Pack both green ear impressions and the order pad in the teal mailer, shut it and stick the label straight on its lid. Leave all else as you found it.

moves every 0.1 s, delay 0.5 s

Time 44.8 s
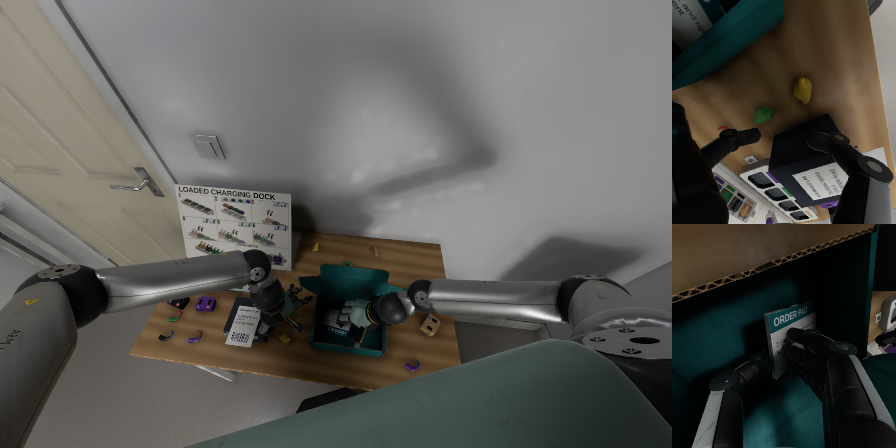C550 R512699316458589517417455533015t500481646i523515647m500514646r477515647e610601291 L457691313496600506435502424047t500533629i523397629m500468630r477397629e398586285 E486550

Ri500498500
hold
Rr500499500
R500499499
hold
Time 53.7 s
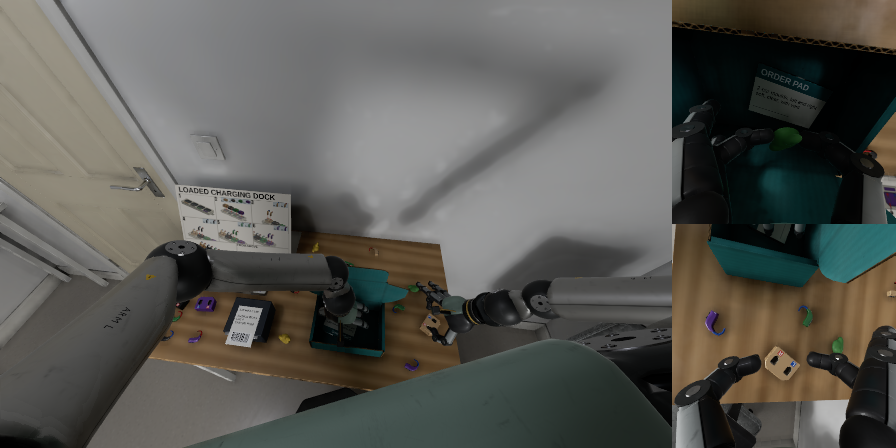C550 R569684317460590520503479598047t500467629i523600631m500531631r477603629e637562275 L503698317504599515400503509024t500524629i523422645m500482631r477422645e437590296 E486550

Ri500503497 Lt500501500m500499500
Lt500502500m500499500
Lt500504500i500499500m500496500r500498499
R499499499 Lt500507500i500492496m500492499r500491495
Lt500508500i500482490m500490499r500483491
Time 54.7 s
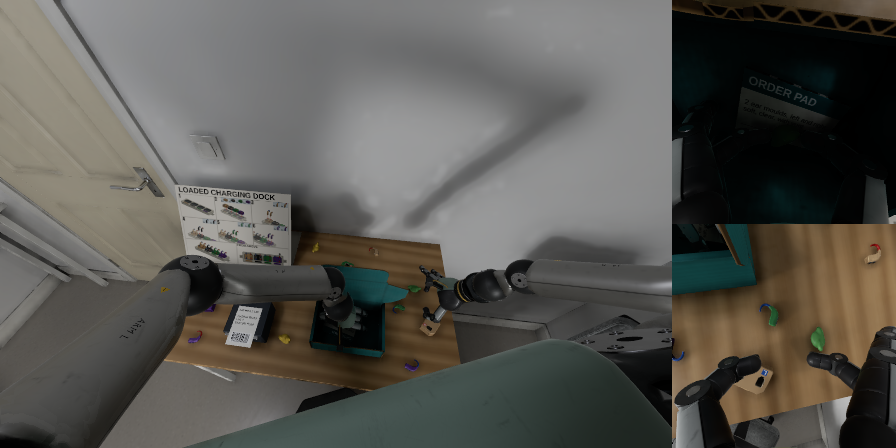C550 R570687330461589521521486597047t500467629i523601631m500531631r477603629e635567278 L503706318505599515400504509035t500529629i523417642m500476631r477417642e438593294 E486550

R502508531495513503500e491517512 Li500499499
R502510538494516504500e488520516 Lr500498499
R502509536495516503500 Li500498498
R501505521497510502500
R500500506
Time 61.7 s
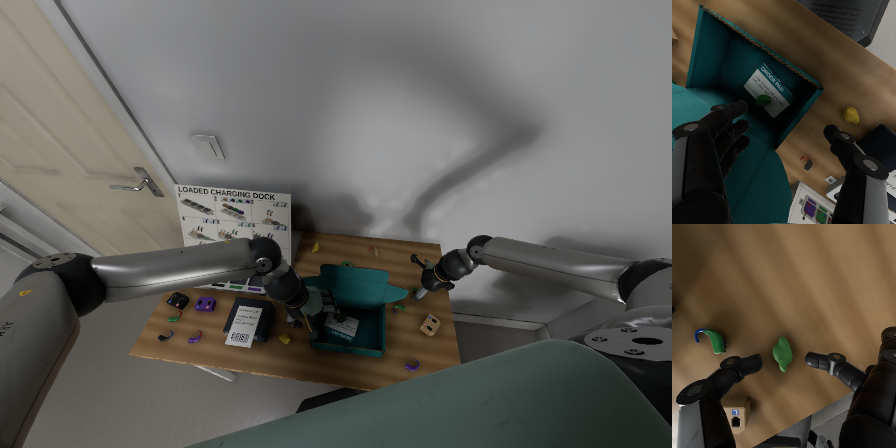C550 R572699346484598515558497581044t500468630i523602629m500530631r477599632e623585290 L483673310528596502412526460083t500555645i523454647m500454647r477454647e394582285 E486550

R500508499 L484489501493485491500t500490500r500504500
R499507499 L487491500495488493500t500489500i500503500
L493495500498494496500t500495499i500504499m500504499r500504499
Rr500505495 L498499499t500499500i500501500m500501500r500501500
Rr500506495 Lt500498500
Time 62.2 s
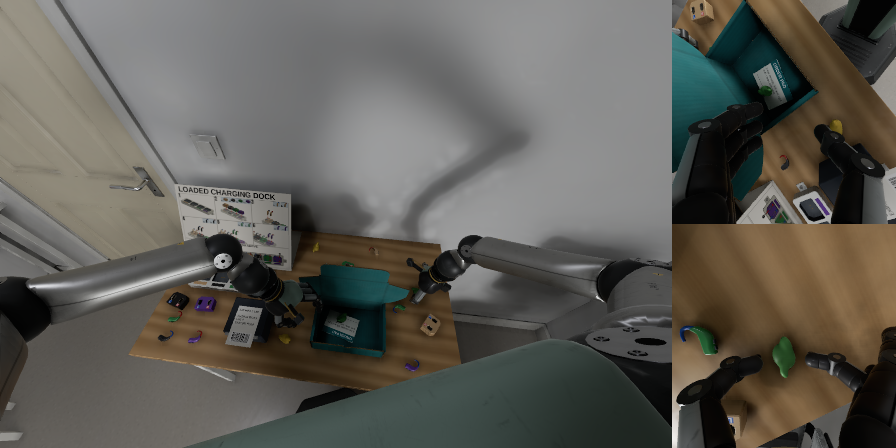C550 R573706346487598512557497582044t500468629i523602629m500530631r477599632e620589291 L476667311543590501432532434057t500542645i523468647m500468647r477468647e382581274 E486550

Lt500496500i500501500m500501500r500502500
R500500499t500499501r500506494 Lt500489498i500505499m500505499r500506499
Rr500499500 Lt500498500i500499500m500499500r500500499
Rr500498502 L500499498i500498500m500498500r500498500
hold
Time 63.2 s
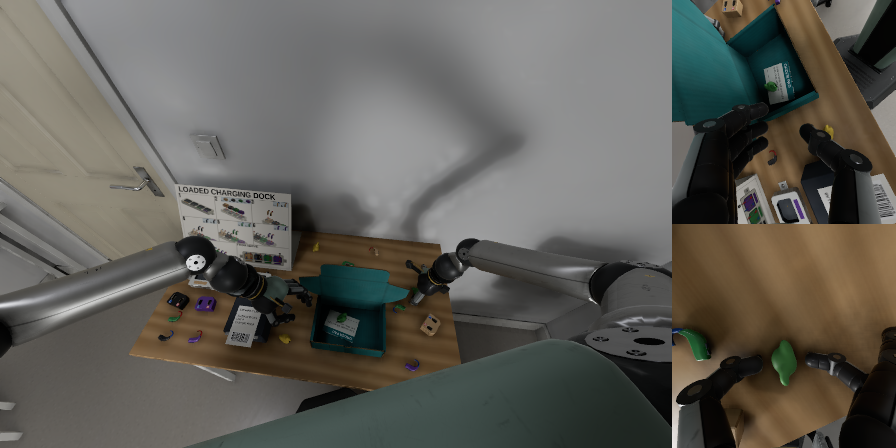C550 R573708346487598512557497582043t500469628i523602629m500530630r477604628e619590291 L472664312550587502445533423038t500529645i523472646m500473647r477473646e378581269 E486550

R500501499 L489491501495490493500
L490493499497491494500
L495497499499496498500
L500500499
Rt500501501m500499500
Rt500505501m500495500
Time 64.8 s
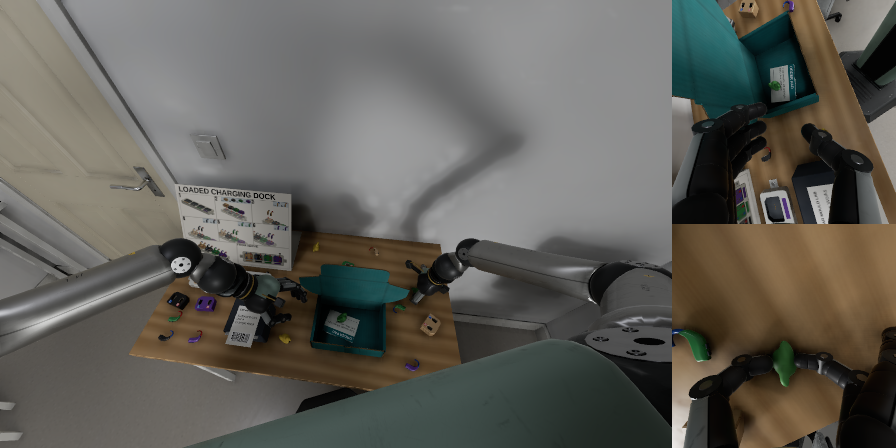C550 R573708346487598512557497582020t500480629i523602629m500517631r477603629e619590291 L469661312555583503456532416040t500530645i523472646m500472647r477472647e374581265 E486550

R500492497i500494505r500494505 L488491500495488493500
R499488498t500504499i500493505m500495498r500494505 L485490501493485492500
R499485499r500494505 L486490503493485491500
R499478500r500494504 L489491506494485490500
R501473500i500497502r500497502 L492493508494486491500e494499488
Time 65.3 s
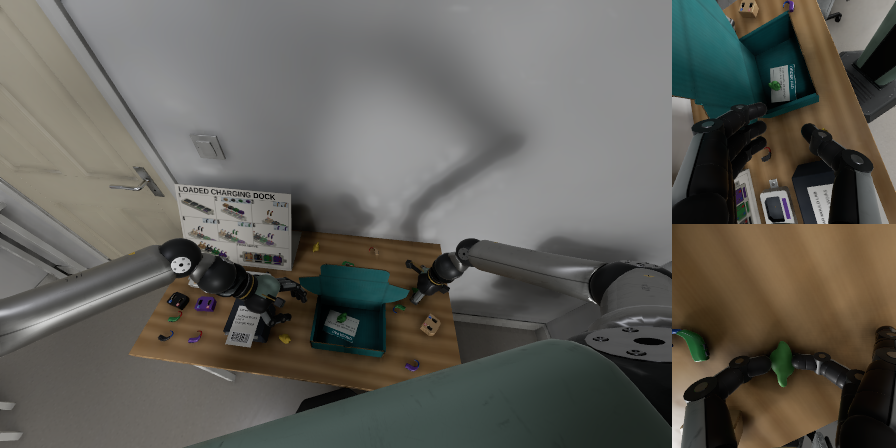C550 R573708346487598513557497582020t500478628i523597634m500515630r477601631e619590291 L469661312556583503457532416040t500530645i523472646m500472647r477472647e373581263 E486550

R500481499i500496502 L495496506496491495500
hold
hold
R500499500i500497501m500494498r500503498
hold
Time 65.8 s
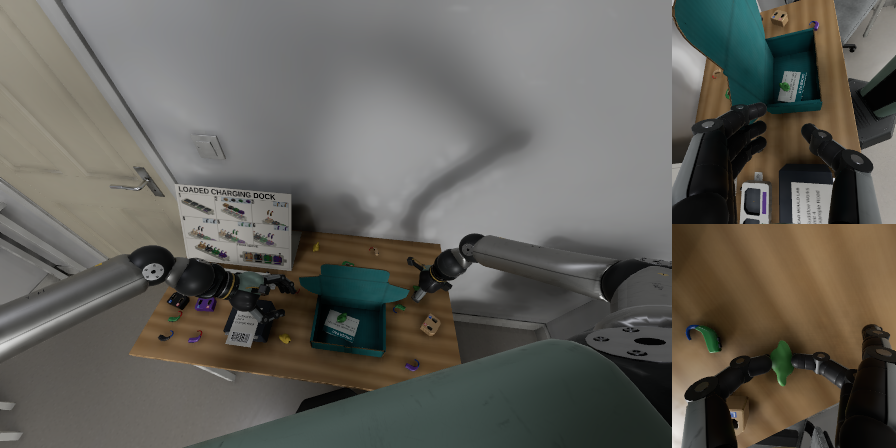C550 R573700346487598513557497582019t500478628i523589639m500515630r477590639e623585290 L463656315567574511487526404040t500530645i523472646m500472647r477472647e367580253 E486550

hold
hold
R500498499 L500499499
hold
hold
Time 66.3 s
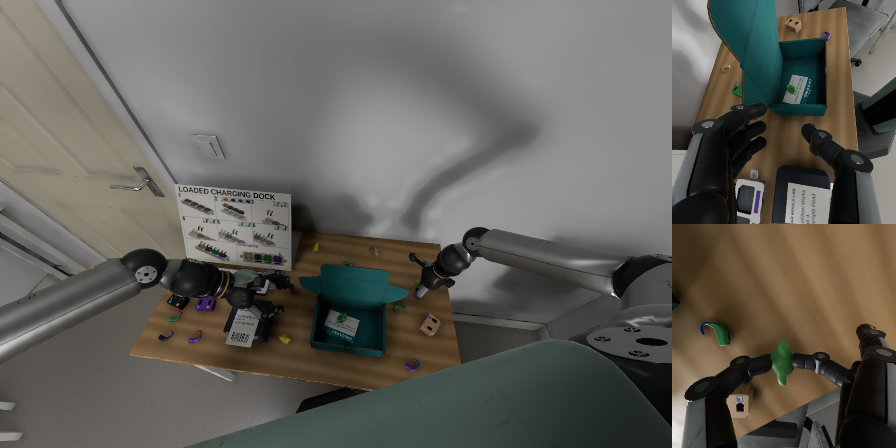C550 R573697346487598512557497582019t500478628i523584642m500515631r477589640e623584290 L462655316568572512492524403040t500530645i523472646m500472647r477472647e367580252 E486550

hold
R504490479503502505500 L499498505497494496500
R507480458505504511500 L497496512495488492500
R507476448506505513500 L497494513494485491500
R501476449507506513500 L497494514494485491500
R491478452507509512500 L497496515493485491500
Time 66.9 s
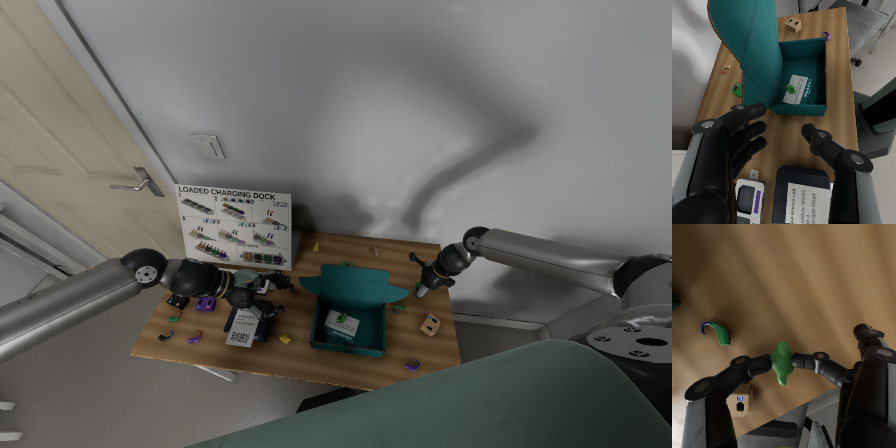C550 R573696346487598512557497582019t500478628i523583642m500515631r477590639e623584290 L462655316568572512492524403040t500530645i523472646m500472647r477472647e367580252 E486550

R482480456506513509500 L496496517493485491500
R472484464505516506500 L497496517494485491500
R465489473504517503500 L497496514495486492500
R461492477504518500500 L498497508496491495500
R460494482503518499500e491539500
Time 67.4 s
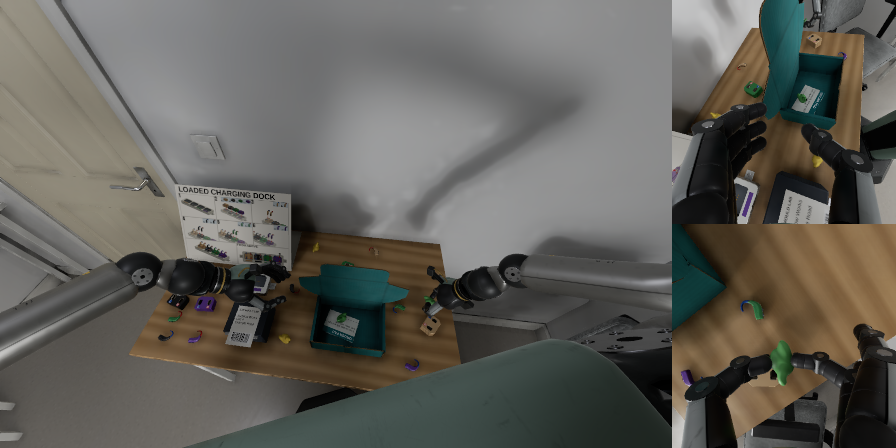C550 R574686325471593524564501577019t500478628i523583642m500515631r477590639e637562276 L461653324574564522517513402040t500530645i523472646m500472647r477472647e367583249 E486550

R457495483502518499500e485550500
R454495486501517498500
R452498488499515497500
R450500492497513497500e457570502
R446502496494510497500
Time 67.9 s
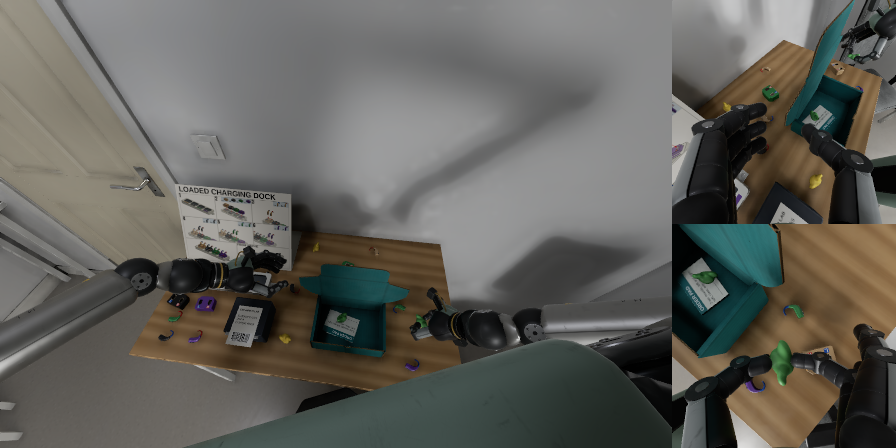C550 R558679309475588540584500553019t500478628i523583642m500515631r477590639e636570273 L460651331575557532539500408040t500530645i523472646m500472647r477472647e367586247 E486550

R447503503492506497500
R451504507491503497500
R459505506490502497500e446550456
R461505507490502498500
R464505507491501498500
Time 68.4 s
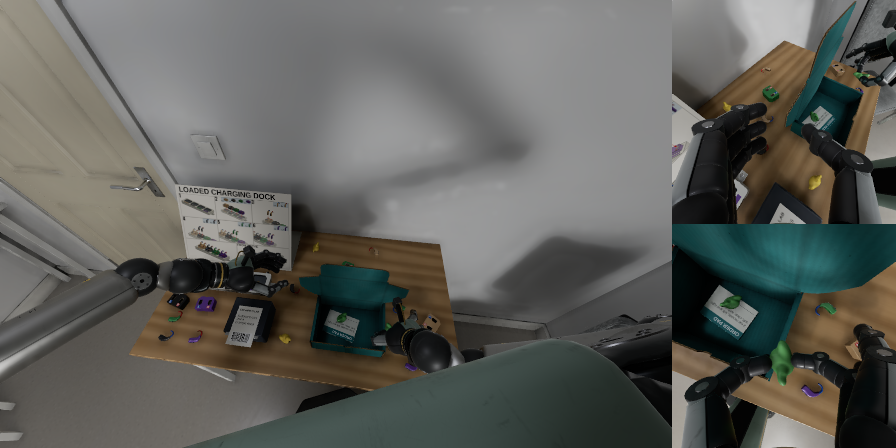C550 R533679303490590543596497528019t500478629i523583642m500515631r477590639e618604273 L460652331575557532539500408040t500530645i523472646m500472647r477472647e367586247 E486550

R475503505494500499500
hold
hold
hold
hold
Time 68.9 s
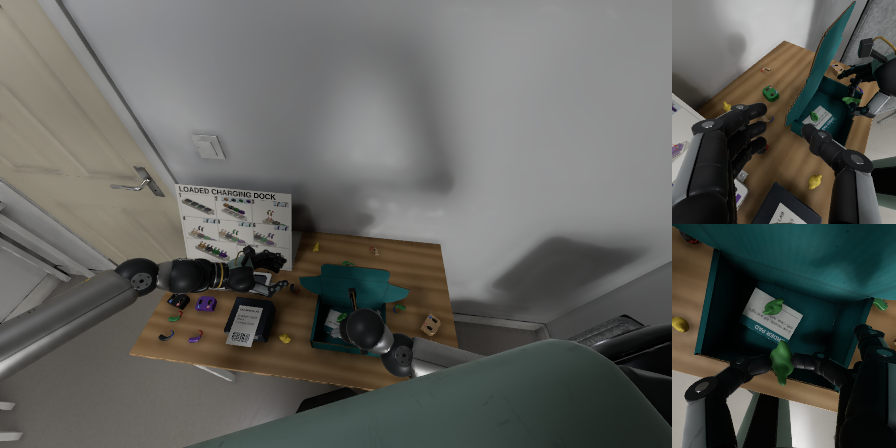C550 R508682307497597526597497523019t500478628i523583642m500515631r477590639e589629256 L460651331575557532539500408040t500530645i523472646m500472647r477472647e368586247 E486550

hold
hold
R501500500 L501499500
L502499500
Rt500503499i500499501m500494496
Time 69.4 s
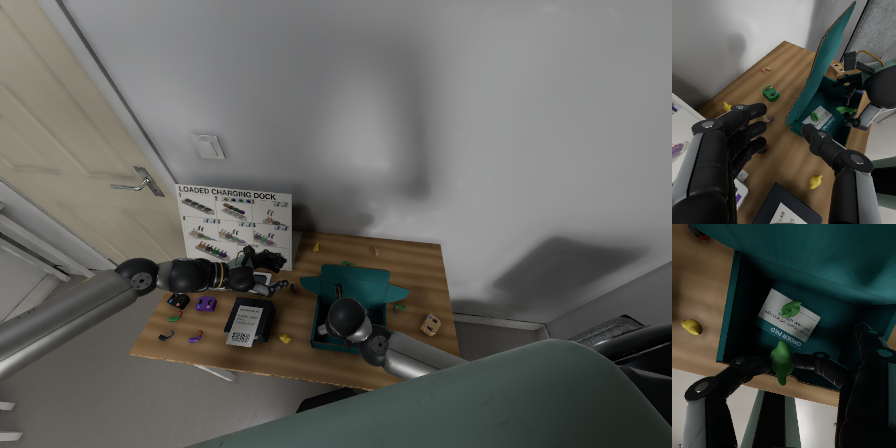C550 R504683307498597522597497523019t500478629i523583642m500515631r477590639e585630255 L460651331575557532539500408040t500530645i523472646m500472647r477472647e368586247 E486550

hold
hold
R499517501t500504498m500493496
R498534503t500505498i500498501m500492496r500500499
R499541504t500506498i500497501
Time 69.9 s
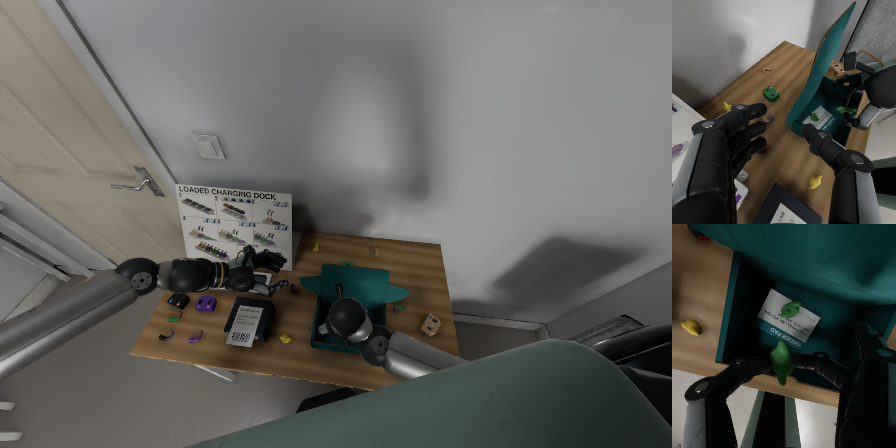C550 R504683307498597523597497523019t500478629i523583642m500515631r477590639e586630255 L461651331575557532539500408040t500530645i523472646m500472647r477472647e368586247 E486550

R500539504r500499500
R500530502i500498501
R500521500t500504498m500494497r500503498
R501510500t500501499m500498499r500503498
Rt500499500i500501500m500501500r500502499
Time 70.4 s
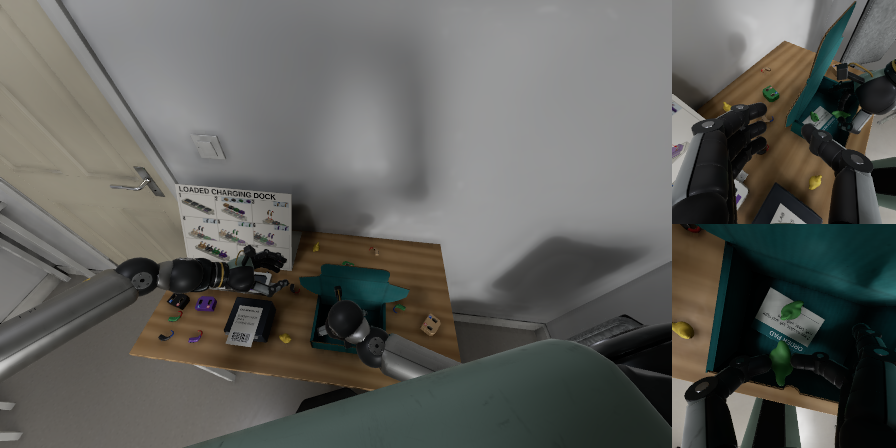C550 R504692309498597522597497523019t500478629i523581644m500514630r477588640e582632251 L461651331575557532539500408040t500530645i523472646m500472647r477472647e368586247 E486550

R501500499r500502499
Rt500498500m500501500
Rm500502500r500501499
Rt500496500i500501499m500504500r500502499
Rt500494500i500508495m500509500r500505496
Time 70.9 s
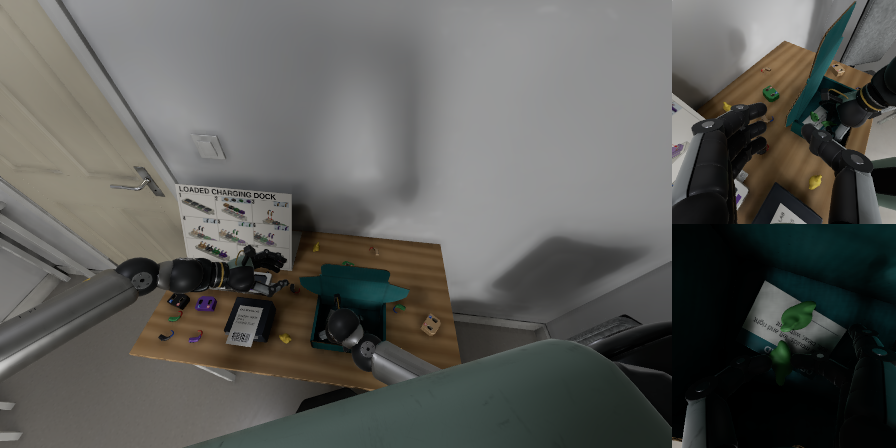C550 R503705310498597523597497523019t500478629i523579645m500514630r477585643e578633248 L461651331575557532539500408040t500530645i523472646m500472647r477472647e368586247 E486550

Rt500492500i500513492m500511500r500513491
Rt500492501i500514492m500510500r500513490
Rt500496501i500512492r500510492
Rt500499500i500510493r500506495
Ri500505496
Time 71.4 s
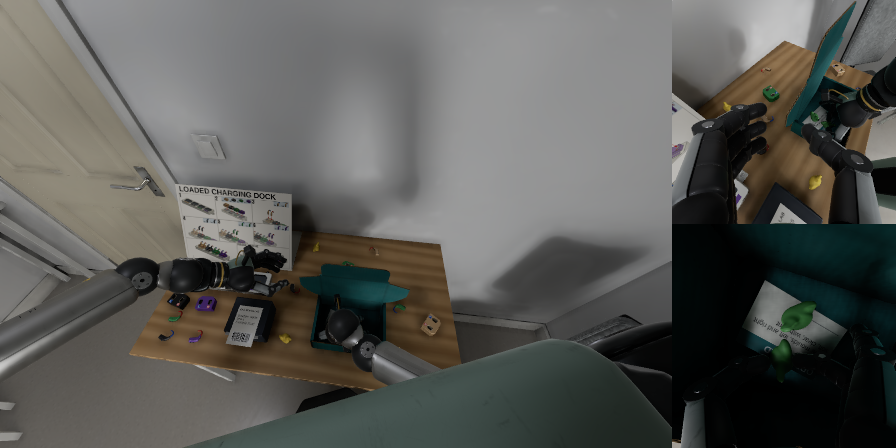C550 R504705310498597523597497523025t500475629i523580644m500518630r477587641e578633248 L461651331575557532539500408040t500530645i523472646m500472647r477472647e368586247 E486550

Ri500507494m500501500
Ri500504496
hold
hold
R501483499
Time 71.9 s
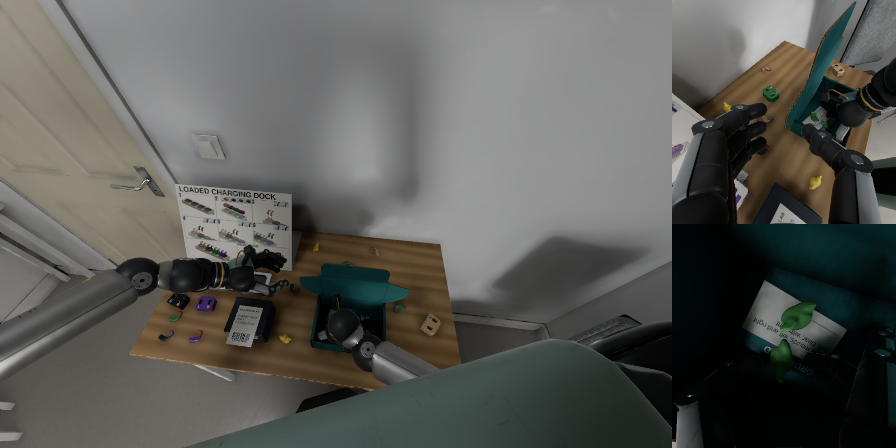C550 R503705310498597523597497523043t500468629i523597634m500529630r477601630e578633247 L461651331575557532539500408040t500530645i523472646m500472647r477472647e368586247 E486550

R501466498
R502460497
R502462494
R504464489
R507469486e516493512
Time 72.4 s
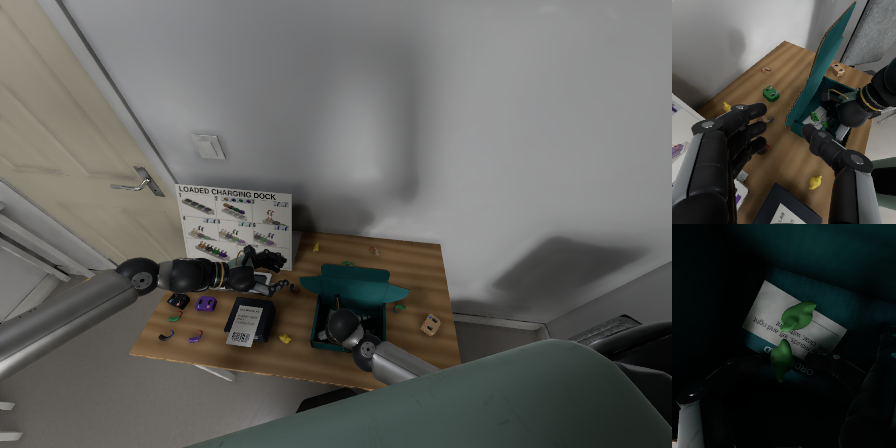C550 R504704310498597522597497523043t500469629i523602629m500529630r477602630e579632248 L461651331575557532539500408040t500530645i523472646m500472647r477472647e368586247 E486550

R506481490e510496505
Re501500500
hold
hold
hold
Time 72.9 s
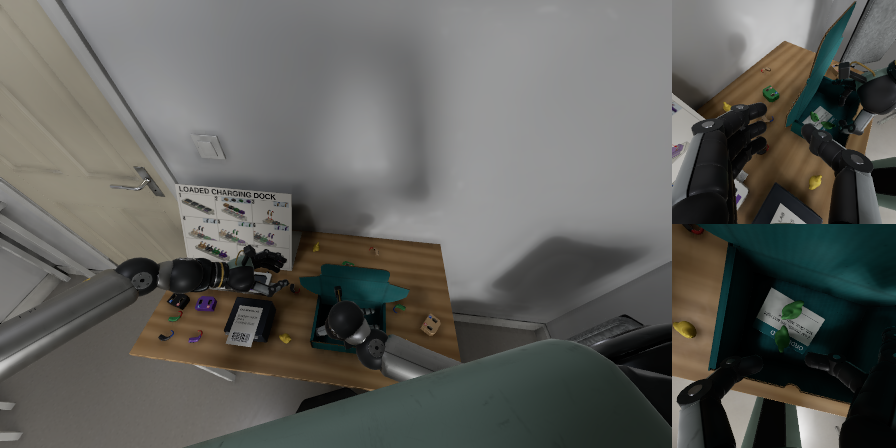C550 R505684306497597523597497523043t500469629i523602629m500529630r477602630e588629256 L461652331576557532539500408040t500530645i523472646m500472647r477472647e368586247 E486550

hold
Rt500495506i500496504m500505506r500496503
Rt500482514i500488509m500519514r500488509
Rt500467516i500478514m500534515r500479513
Rt500463510i500479513m500536509r500478513
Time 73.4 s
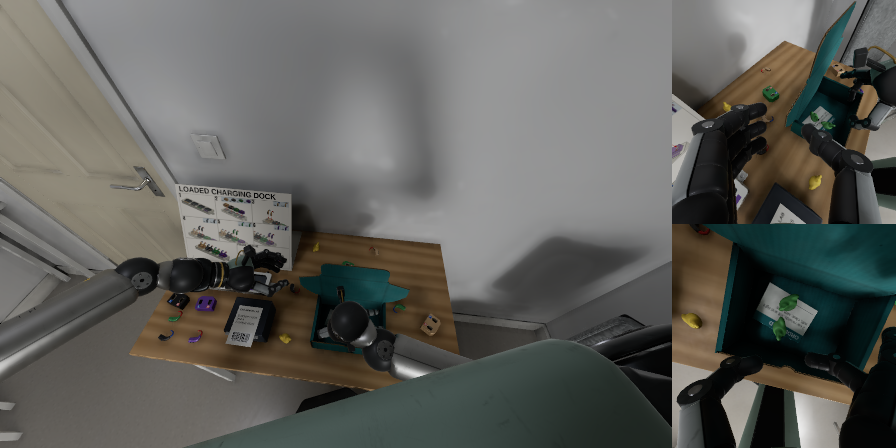C550 R505681305498597523597497523043t500469629i523602629m500529630r477602630e589629257 L461651331575557532539500408040t500530645i523472646m500472647r477472647e368586247 E486550

Ri500483509r500483509
Rt500485499
Rm500503500
Rt500498499
R504499500501500500500t500501499i500497500m500498500r500497500
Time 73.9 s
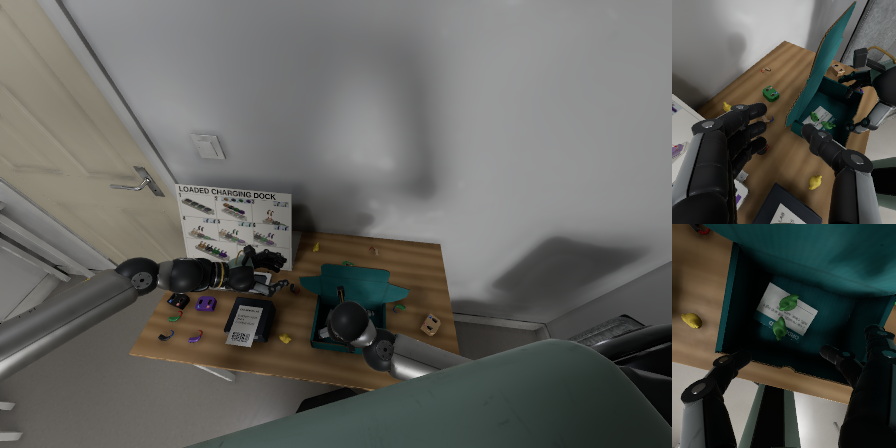C550 R505681305498597523597497523106t500439646i523584642m500563647r477583642e589629256 L461651331575557532539500408040t500530645i523472646m500472647r477472647e368586247 E486550

R522496503507500502500t500505500i500494500m500494500r500494500
R541492505513499505500t500508500i500492500m500491500r500492500
R549490504515497507500t500510500i500491500m500490500r500491500
R547490503515496508500t500510500i500490500m500490500r500490500
R540492501514495509500t500508500i500490500m500490500r500490500
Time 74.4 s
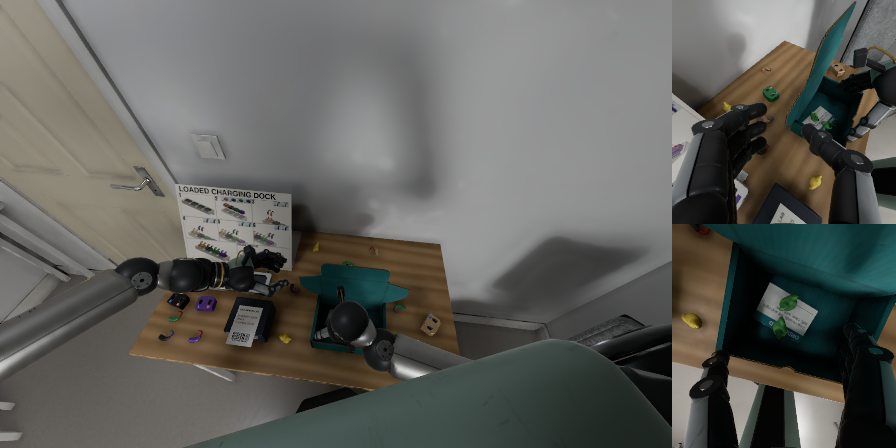C550 R506681305498597523597497523126t500425645i523573647m500573647r477573647e589628257 L461651331575557532539500408040t500530645i523472646m500472647r477472647e368586247 E486550

R535492500513493509500t500506500i500489500m500489500r500490500
R528493498512492509500t500506500i500489500m500489500r500489500
R524493498512491510500t500507500i500489500m500489500r500489500
R521494496511490511500t500507499i500489500m500489500r500489500
R519495496511490511500t500508499i500489500m500489500r500489500
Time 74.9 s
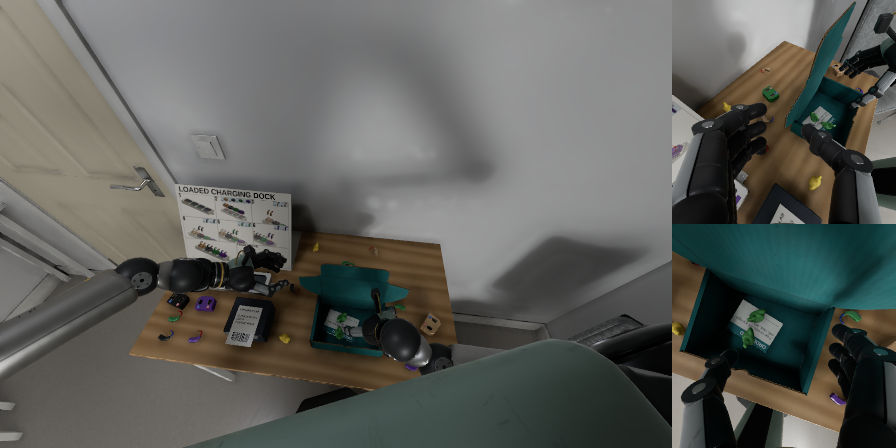C550 R528676308484587546596503528102t500438646i523559647m500558647r477559647e620605262 L460651331575557532539500408040t500530645i523472646m500472647r477472647e367586247 E486550

R519495496511490510500t500509500i500489500m500488500r500489500
R519493497510489510500t500510500i500489500m500488500r500489500
R521490501510488508500t500510500i500489500m500495500r500489500
R523487507510487505500t500510500i500495500m500495500r500495500
R525481515509486502500t500509500i500496500m500496500r500495500
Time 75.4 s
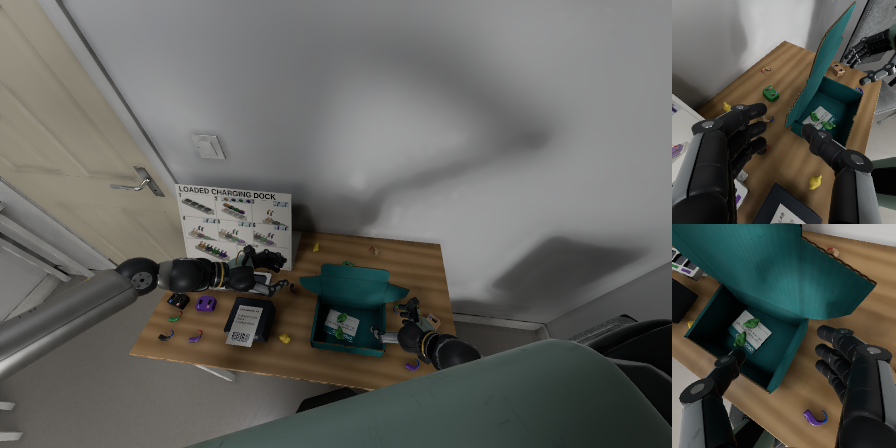C550 R541672307460571558588512546076t500447645i523542647m500541647r477542647e635582262 L460651331575557532539500408040t500530645i523472646m500472647r477472647e368586247 E486550

R527476522508485498500t500510500
R526473527506486494500t500501499i500498499r500498499
R525473529505487491500t500504499i500496499m500497499r500497499
R515482518503492494500i500499500m500500499r500500499
R504494504t500505500
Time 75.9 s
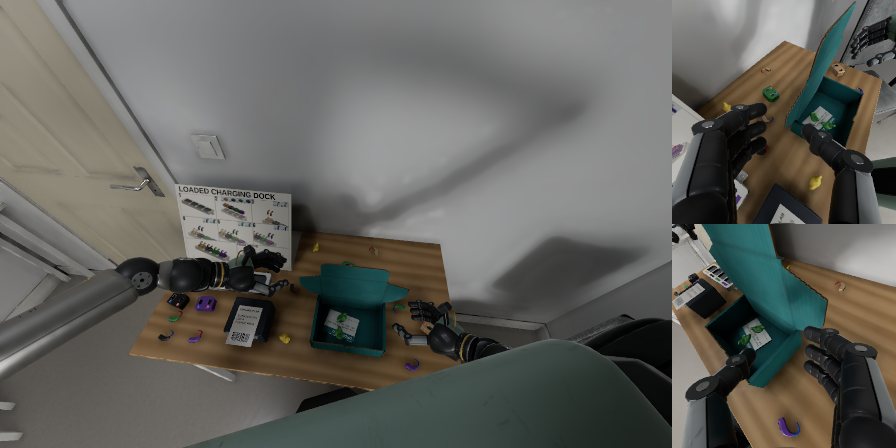C550 R552665310439555557573511568052t500460645i523530647m500530647r477530647e639564268 L460651331575557532539500408040t500530645i523472646m500472647r477472647e367586247 E486550

Rt500505500m500501500r500501500
Rt500501500m500499500r500500501
Rt500503499i500498499m500498500r500497500
Rt500500501i500500499m500501500r500501500
Rt500504500i500499500m500500501r500499500
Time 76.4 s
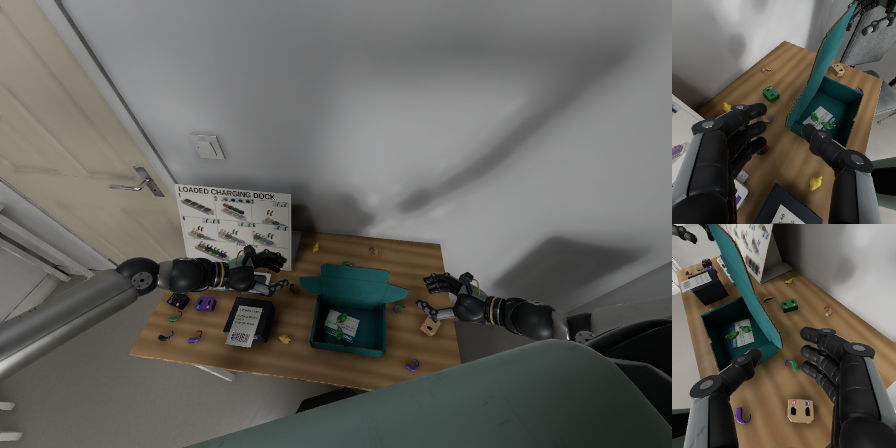C550 R562655321434557549560500580044t500466645i523527647m500528646r477528646e639545274 L460651331575557532539500408040t500530645i523472646m500472647r477472647e368586247 E486550

R498500499t500501500i500501500m500501500r500501500
Rt500501500
R499499499i500501500
hold
R500499499
R500499500 L500499500
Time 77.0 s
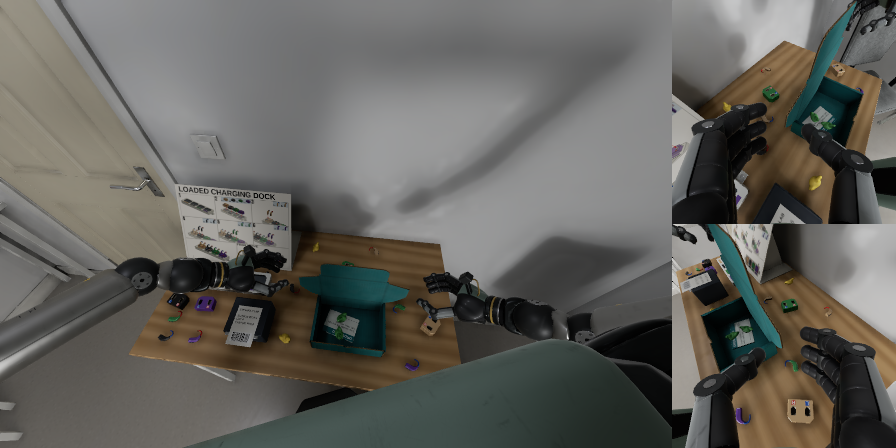C550 R562655321434557549560500580040t500470645i523527646m500528647r477527646e639546274 L460651331575557532539500408040t500530645i523472646m500472647r477472647e367586247 E486550

R501499502 L501499502 B498502500
R502499505 L502499505 B495504500
R503499507 L502499507 B492505501
R503499508 L503499508 B490506501
R504499510 L504499511e506500513 B489507501
R504499511 L505499512 B488508501
R504499512 L505499513 B488508501
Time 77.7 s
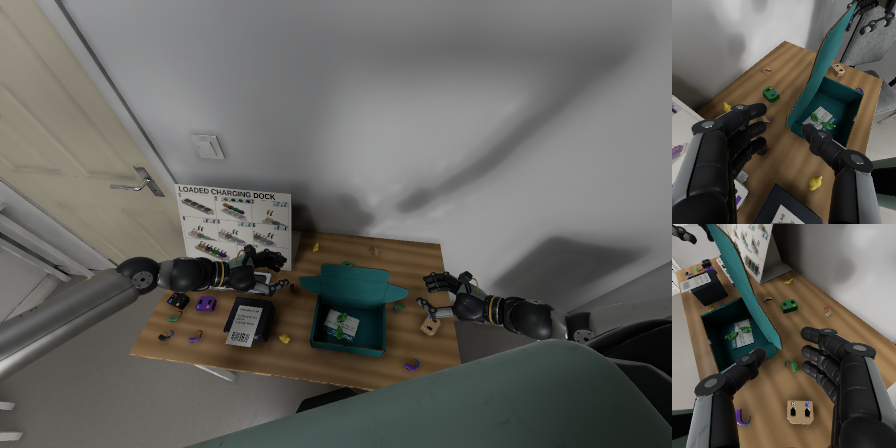C550 R562656322434557549560500580040t500470645i523528646m500528646r477528646e638546273 L461651332575558532539500408040t500530645i523472646m500472647r477472647e368586247 E486550

R504499512 L505499513 B489508501
R504499510 L504499511 B490507501
R503499509 L503500508 B492506500
R503499506 L502499506 B494504500
R502499503 L501499503 B496502500
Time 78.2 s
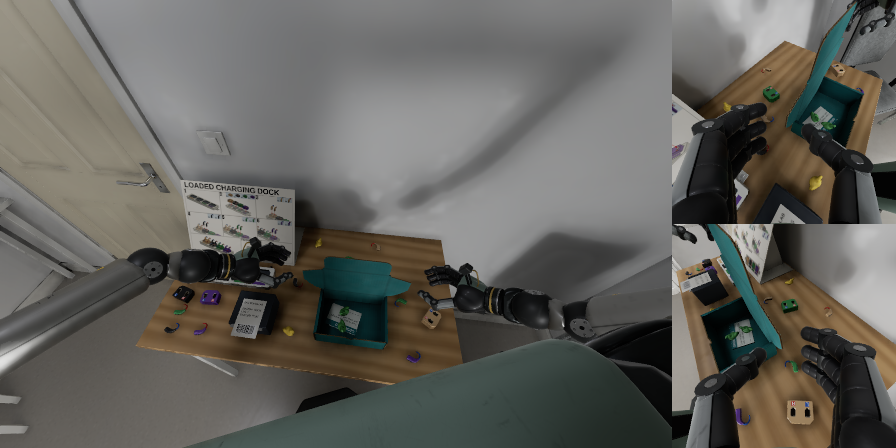C550 R564656328434557549560500580040t500470645i523528646m500528646r477528646e638546274 L463652338575557532539500408040t500530645i523472646m500472647r477472647e371587254 E486550

hold
R500500500
hold
hold
L499499499
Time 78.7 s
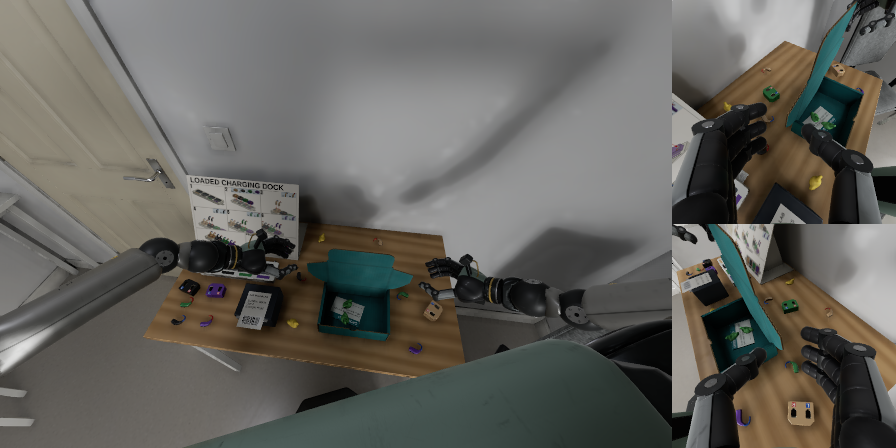C550 R566656333434557549560500580040t500470645i523528646m500528646r477528646e639547274 L465652344575557532539500408040t500530645i523472646m500472647r477472647e374588258 E486550

hold
hold
hold
R498500500 L501501499
R491507504 L510508502t500499500m500501500
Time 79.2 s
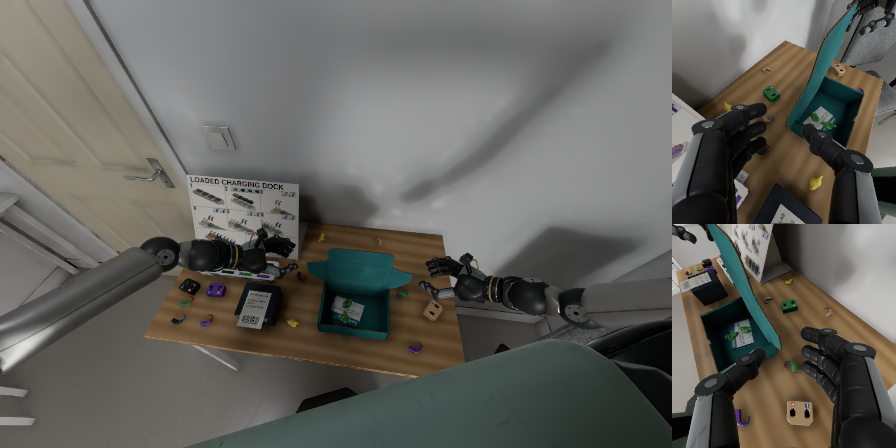C550 R566656333434557549560500580040t500470645i523528646m500528646r477528646e639547274 L465652344575557532539500408040t500530645i523472646m500472647r477472647e374588258 E486550

R483514508t500504499i500498500m500499500r500498500 L520515504t500496499i500502500m500502500r500502500
R479518508t500501500i500499500r500499500 L525519503t500499500i500501500r500501500
R478518506t500502500 L526520501t500498500r500501500
R477517504t500506499i500497500m500497500r500497500 L525520499t500495499i500503499m500503499r500503499
R478516503t500500501i500501500m500501500r500500501 L522518497t500500501i500501500m500501500r500501500
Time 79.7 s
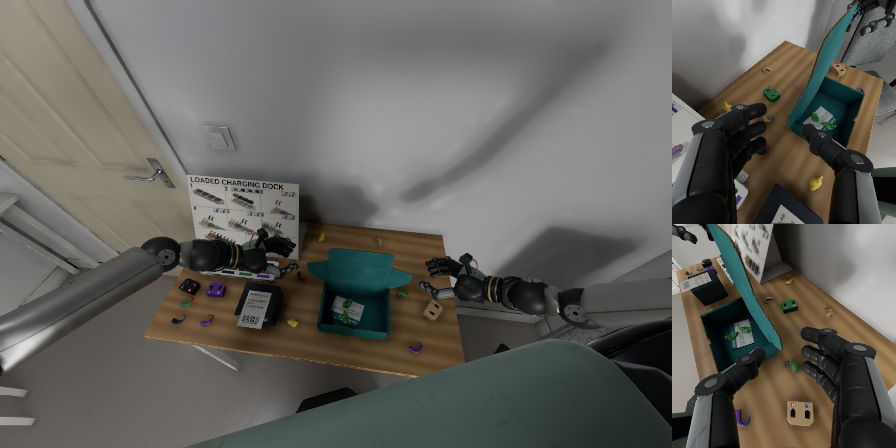C550 R565657334434557549560500580040t500470645i523528646m500528646r477528646e639549274 L467653345575557532539500408040t500529645i523472646m500472647r477472647e375589259 E486550

R485510501t500499500i500500501m500499500r500499500 L513511497t500501500
Rr500501500 L504502499
R499499498t500499500 Lt500501500m500499500
Rt500502500i500498500r500498500 Lt500498500i500501500m500502500r500501500
Rt500504500i500494499m500496500r500495500 Lt500496500i500504500m500505500r500505500
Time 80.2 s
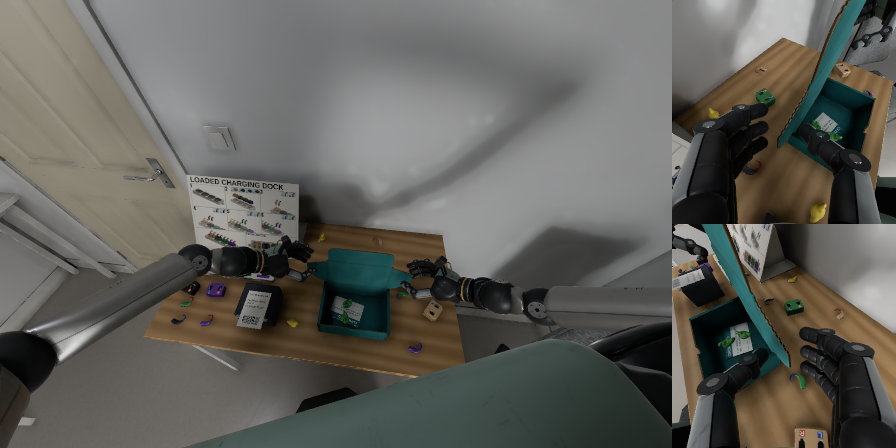C550 R553667338434557549560500580034t500474644i523526646m500526646r477526647e637567271 L480664345575557532539500408033t500526644i523474646m500475646r477475646e384597264 E486550

Rt500504500r500495500 Lt500496500i500504500
Rt500504500i500494500m500496501r500495500 Lt500496500i500504500m500505500r500505500
Rt500504500i500495500m500496500r500495500 Lt500496500i500504500m500505500r500505500
R499499499t500504500i500495500m500496500r500495500 Lt500496500i500504500m500505500r500505500
Rt500504500i500495500m500495500r500495500 Lt500496500i500504500m500505500r500505500
Rt500504500i500495500m500495500r500495500 Lt500496500i500504500m500505500r500505500
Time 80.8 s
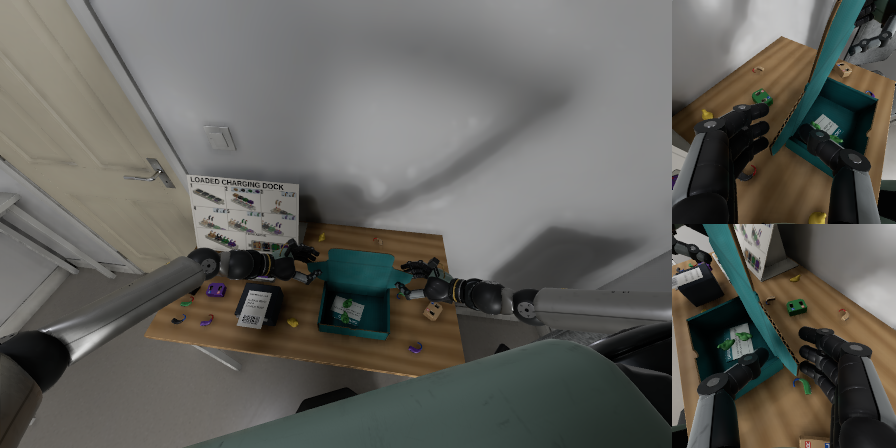C550 R552668338434557549560500580032t500475645i523523647m500524646r477523647e637569271 L482665346575557532539500408030t500525645i523476646m500477647r477477646e385598265 E486550

Rt500504500i500495500m500495500r500494500 Lt500496500i500504500m500505500r500505500
Rt500504500i500495500m500495500r500494500 Lt500496500i500504500m500505500r500505500
Rt500504500i500495500m500495500r500494500 Lt500496500i500504500m500505500r500505500
Rt500504500i500495500m500495500r500494499 Lt500496500i500504500m500505500r500505500
Rt500499500i500495500m500495500r500499499 Lt500501500i500504500m500505500r500500499
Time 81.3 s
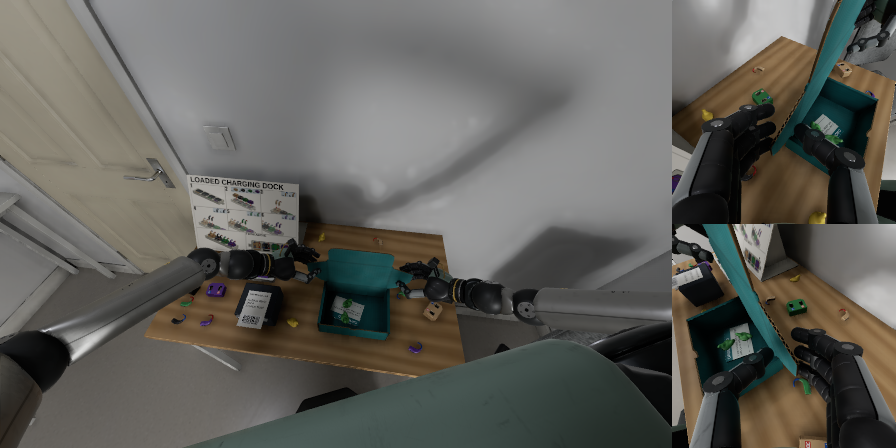C550 R552668338434557549560500580020t500480645i523516647m500518647r477517647e637569271 L482665346575557532539500408018t500520645i523482646m500484647r477484647e385598264 E486550

Ri500495500m500495500 Li500504500m500505500r500500499
Rm500495500 Li500504500
Rt500501500i500499500m500500499r500499500 Li500504500
Rt500510497i500496498m500497498r500494498 Li500504500
Rt500518492i500492496m500493496r500490496 Li500505500
